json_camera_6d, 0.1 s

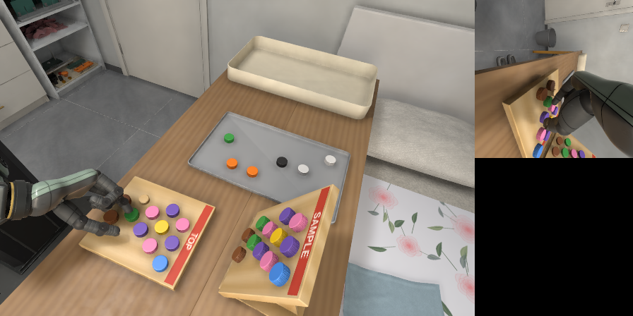R -257 130 551, 70 61 39, 16 -66 74, 21, tips 20 28 149, 20 84 150, 8 52 86, -13 48 77. Base. Camera 574, 5 -65 -76
{"arm": {"position": [-0.257, 0.130, 0.551], "rotation": [-0.699, 0.450, 0.556, 0.163, -0.657, 0.736], "gripper": 0.021, "thumb": [0.020, 0.028, 0.149], "index": [0.020, 0.084, 0.150], "middle": [0.008, 0.052, 0.086], "ring": [-0.013, 0.048, 0.077]}, "base": [0.000, 0.000, 0.000]}

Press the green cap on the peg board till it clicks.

{"arm": {"position": [-0.258, 0.139, 0.559], "rotation": [-0.700, 0.449, 0.556, 0.164, -0.657, 0.736], "gripper": 0.021, "thumb": [0.020, 0.028, 0.149], "index": [0.020, 0.084, 0.150], "middle": [0.008, 0.052, 0.089], "ring": [-0.013, 0.048, 0.078]}, "base": [0.000, 0.000, 0.000]}
